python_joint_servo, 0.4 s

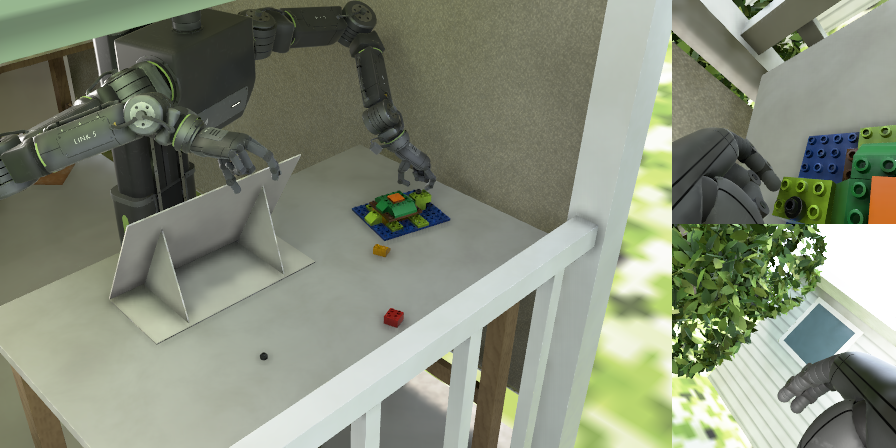R joints 126 98 -103 128 79 -48 23, 470 -341 414, 48 13 -87, 84 22 50, 69, tips 13 -1 104, 20 80 105, 5 80 105, -8 34 55, -18 33 50. L joints 74 73 -110 118 24 -53 90, 459 327 58, 0 0 -100, -97 -25 0, 19, tips 14 -21 90, 12 -69 96, 5 -36 62, -8 -33 55, -18 -33 50. Torso joints 763. Base. Camera 1178 -1262 1077, -43 72 -55, 86 51 0
right.servo_j([2.207, 1.711, -1.792, 2.234, 1.372, -0.833, 0.395])
right.gripper.move(0.069)
right.move_thumb(0.013, -0.001, 0.104)
right.move_index(0.020, 0.080, 0.105)
right.move_middle(0.005, 0.080, 0.105)
right.move_ring(-0.008, 0.034, 0.055)
right.move_little(-0.018, 0.033, 0.050)
left.servo_j([1.293, 1.272, -1.914, 2.052, 0.426, -0.932, 1.566])
left.gripper.move(0.019)
left.move_thumb(0.014, -0.021, 0.090)
left.move_index(0.012, -0.069, 0.096)
left.move_middle(0.005, -0.036, 0.062)
left.move_ring(-0.008, -0.033, 0.055)
left.move_little(-0.018, -0.033, 0.050)
torso.move(0.763)
base.move(0.000, 0.000, 0.000)

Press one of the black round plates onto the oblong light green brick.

right.servo_j([2.207, 1.712, -1.792, 2.236, 1.372, -0.833, 0.395])
right.move_middle(0.005, 0.081, 0.106)
left.servo_j([1.343, 1.238, -1.964, 2.002, 0.449, -0.904, 1.568])
left.gripper.move(0.015)
left.move_index(0.014, -0.059, 0.091)
left.move_middle(0.005, -0.037, 0.062)
